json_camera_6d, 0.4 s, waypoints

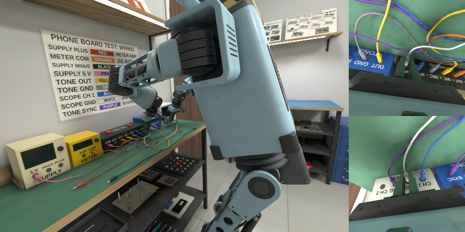R -29 32 1232, -30 85 42, -55 21 -81, 10. L -177 91 1013, -30 85 43, -54 21 -81, 11. Base. Camera 1143, -6 -97 -22
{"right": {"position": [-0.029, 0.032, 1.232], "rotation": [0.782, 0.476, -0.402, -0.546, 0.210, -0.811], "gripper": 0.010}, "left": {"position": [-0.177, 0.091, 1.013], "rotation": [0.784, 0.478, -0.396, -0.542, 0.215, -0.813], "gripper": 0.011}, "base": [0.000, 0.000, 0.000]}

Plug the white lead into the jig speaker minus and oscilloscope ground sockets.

{"right": {"position": [-0.040, 0.032, 1.239], "rotation": [0.781, 0.489, -0.388, -0.541, 0.220, -0.812], "gripper": 0.000}, "left": {"position": [-0.188, 0.091, 1.020], "rotation": [0.780, 0.482, -0.399, -0.547, 0.214, -0.810], "gripper": 0.000}, "base": [0.000, 0.000, 0.000]}
